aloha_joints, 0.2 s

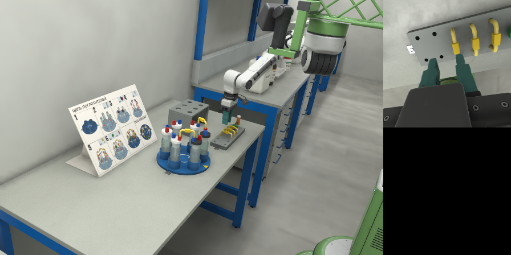R joints 61 93 -128 129 66 -59 72, 707 -72 922, 0 0 -100, 3 -100 0, 28. Torso joints 529. Base. Camera 80 1342 1583, 46 -78 -42, -83 -54 10
[1.059, 1.627, -2.236, 2.259, 1.155, -1.034, 1.264, 0.30, 0.529, 0.000, 0.000, 0.000]

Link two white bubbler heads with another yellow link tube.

[1.073, 1.573, -2.307, 2.192, 1.088, -0.992, 1.171, 0.30, 0.529, 0.000, 0.000, 0.000]
